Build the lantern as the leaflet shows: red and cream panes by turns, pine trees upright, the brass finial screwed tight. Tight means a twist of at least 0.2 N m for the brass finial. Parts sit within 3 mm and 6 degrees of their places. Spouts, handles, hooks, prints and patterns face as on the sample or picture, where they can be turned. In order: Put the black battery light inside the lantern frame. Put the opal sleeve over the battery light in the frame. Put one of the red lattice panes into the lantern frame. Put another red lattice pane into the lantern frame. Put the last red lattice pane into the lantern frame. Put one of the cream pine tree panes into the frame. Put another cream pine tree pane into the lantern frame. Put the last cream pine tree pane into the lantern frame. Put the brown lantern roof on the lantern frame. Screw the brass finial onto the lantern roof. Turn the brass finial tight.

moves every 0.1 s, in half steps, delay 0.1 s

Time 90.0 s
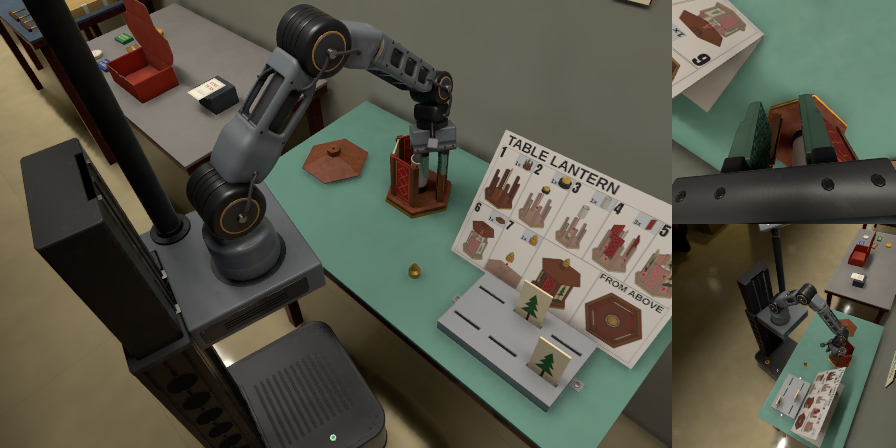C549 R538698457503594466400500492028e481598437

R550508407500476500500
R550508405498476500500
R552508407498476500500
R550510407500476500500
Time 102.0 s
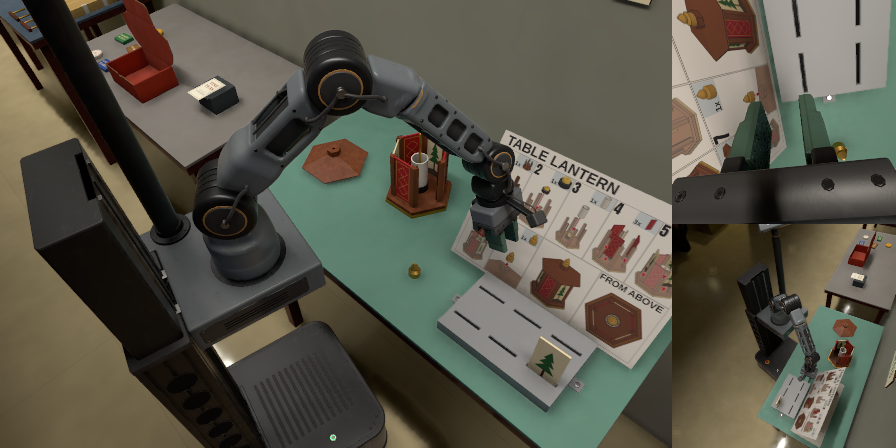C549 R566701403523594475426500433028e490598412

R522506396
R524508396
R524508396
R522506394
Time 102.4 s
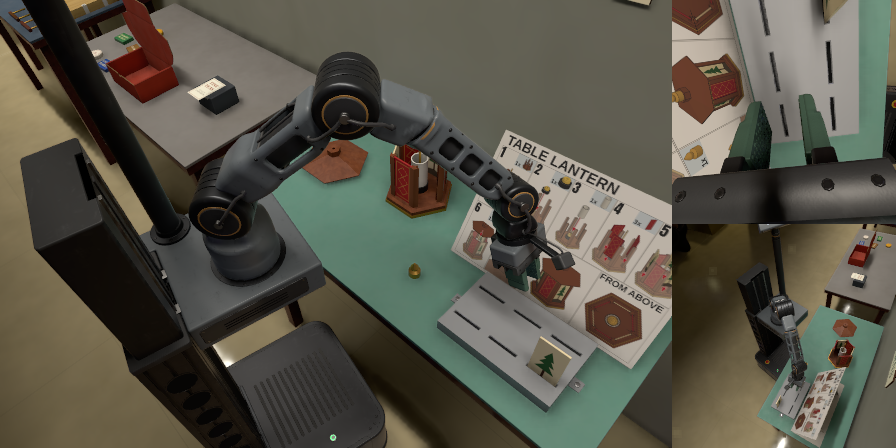C549 R571703381523594475426500433028e493601401

R522506396
R520506403
R519506411
R514504431
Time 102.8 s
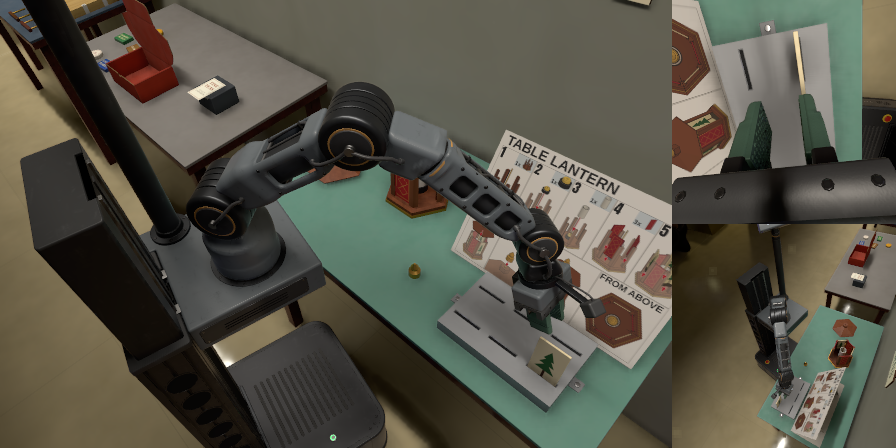C549 R575704362523594475426500433028e496607390

R509502455498498500500
R505500480
hold
hold
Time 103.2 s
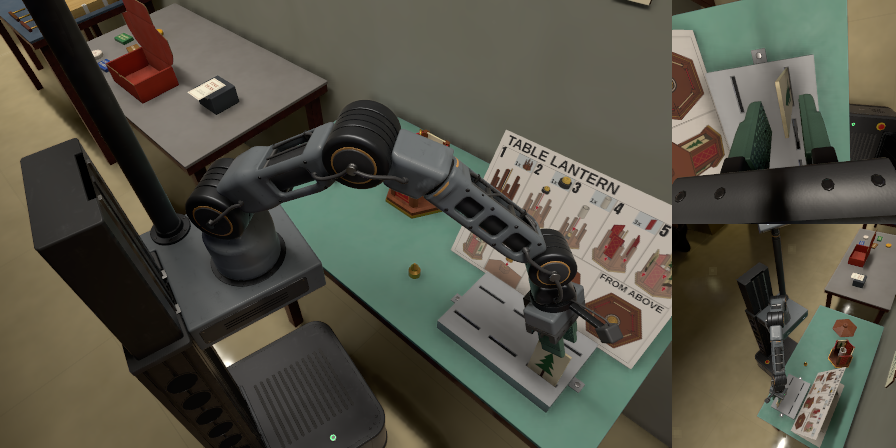C549 R577704351523594475427500432028e497611385

hold
hold
R502518502500502500490
R502536504
R502544504500502500500
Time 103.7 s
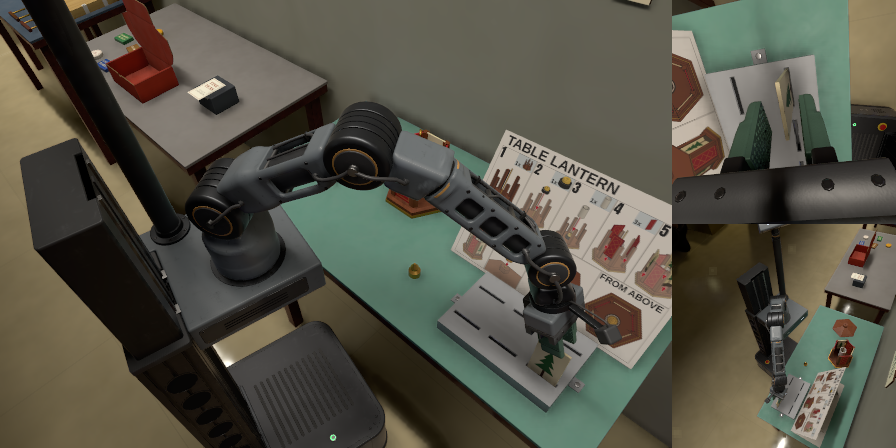C549 R577707352523594475426500433028e498612385

R500536502
R500522500
hold
hold
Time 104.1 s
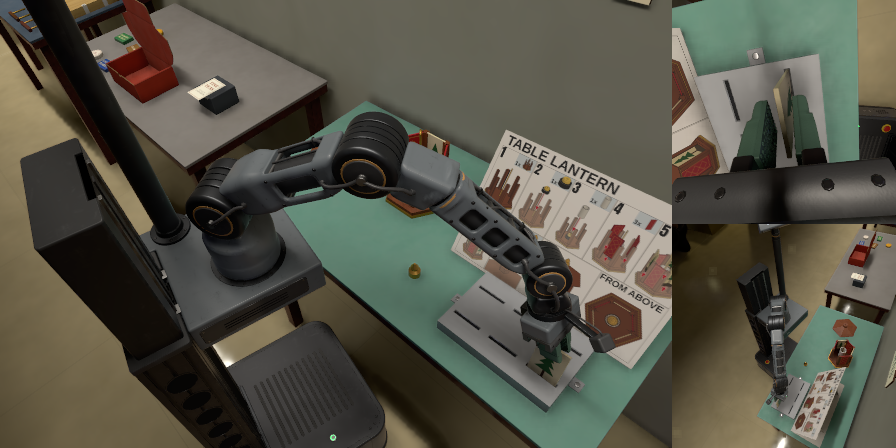C549 R577713352523594474426500433018e500616385

R498500500500500500482
hold
hold
hold
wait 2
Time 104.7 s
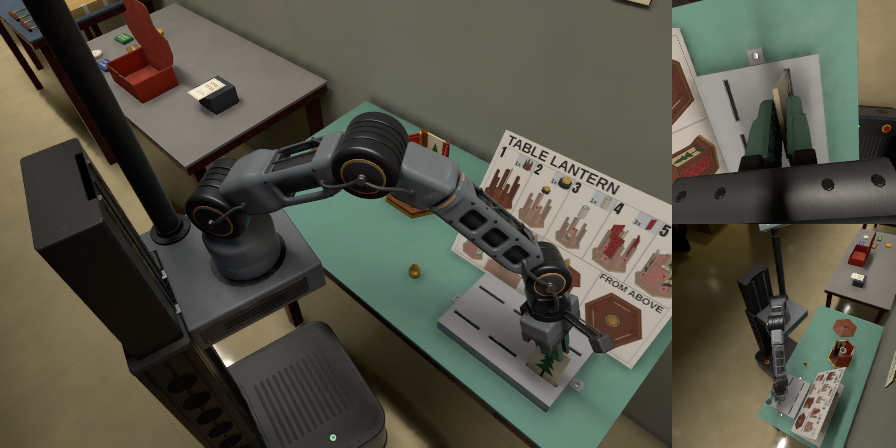C549 R577713352523594474426500433009e500616385

hold
hold
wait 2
R502478500
R500456502
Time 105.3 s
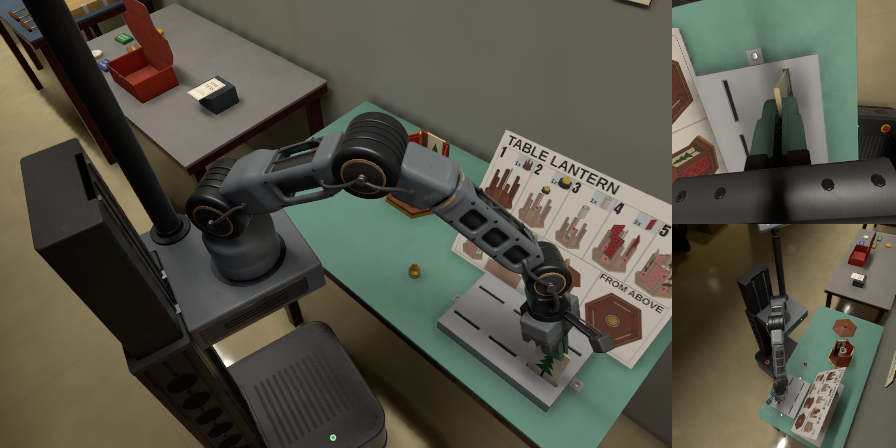C549 R577713352522594474426499433003e500616385

R498434508502494498500
R497426520502488500500
R495424546502482500500
R491430575502478502500
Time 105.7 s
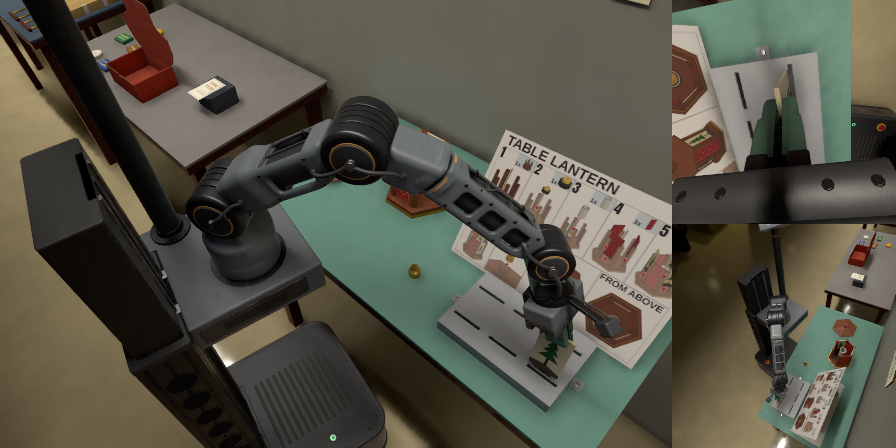C549 R577703353524594475428500431003e496609386

R486442593502476502500
R484450599502476502500
R482454601502476502500
R482456601500476502500
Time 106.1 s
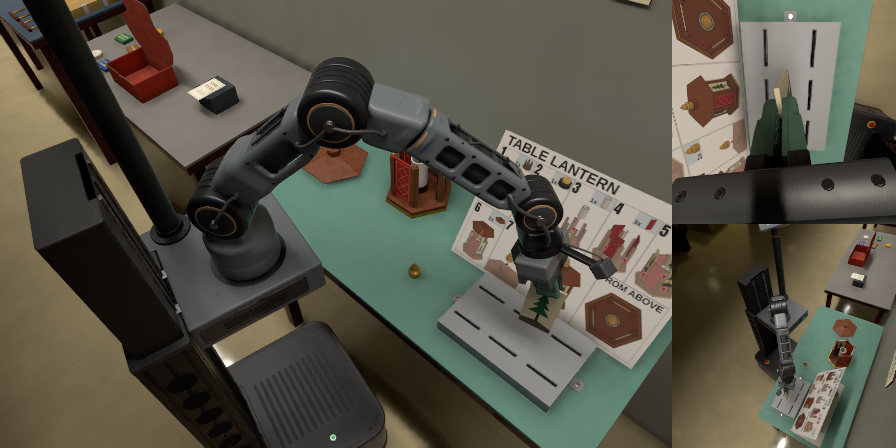C549 R574688372527594481441501419003e489597395

R480460601500476502500
R478464604502476502500
R474466606502476504500
R472468606502476504500
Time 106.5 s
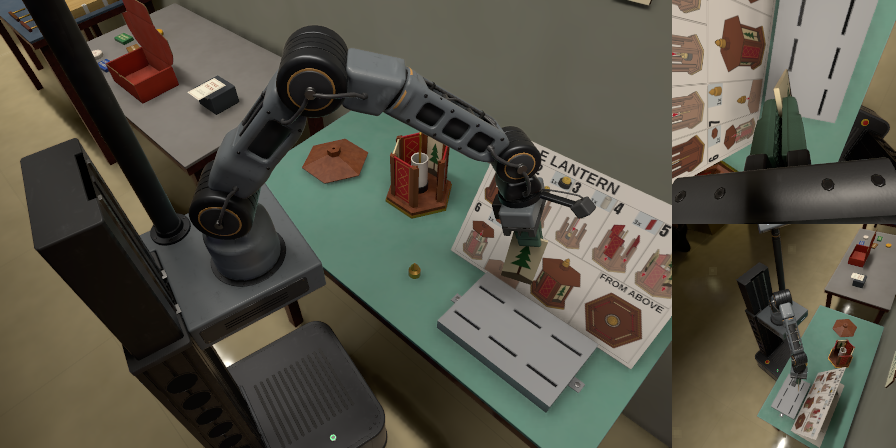C549 R571680391529595485455500411003e482590403

R470472606500476502500
R470476604500476502500
R466480604502476502500
R464482604502476502500
